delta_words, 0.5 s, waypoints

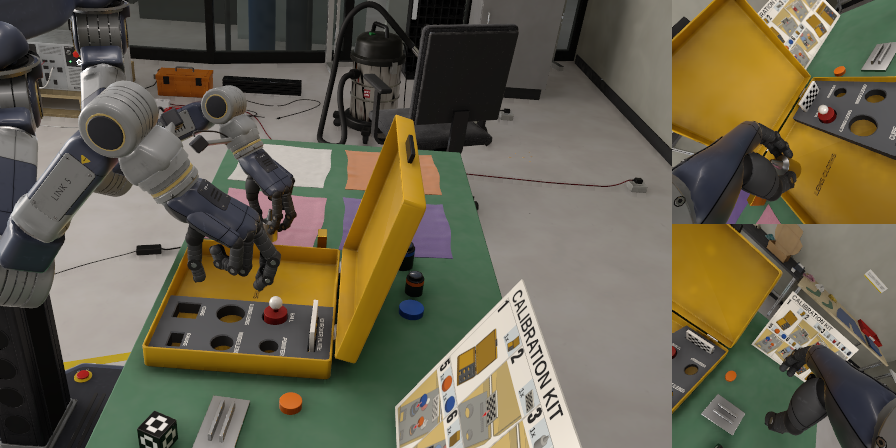R -108 479 687, 0 100 0, 100 0 -5, 62, tips 15 8 125, 23 85 125, 6 85 125, -10 40 66, -22 39 60. L -97 634 1085, 0 100 0, -84 0 54, 20, tips 15 -31 124, 24 -63 125, 5 -69 125, -10 -43 56, -22 -41 51. Base. Camera 771, 3 50 87, 100 -6 0

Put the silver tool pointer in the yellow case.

R right 0 open 1t500500500i500499500m500500500r500500500l500500500 L right 4 down 16 near 199 tipnear 1 close 15t502482494i498509497m500508497r500500500l501500500 B500500500
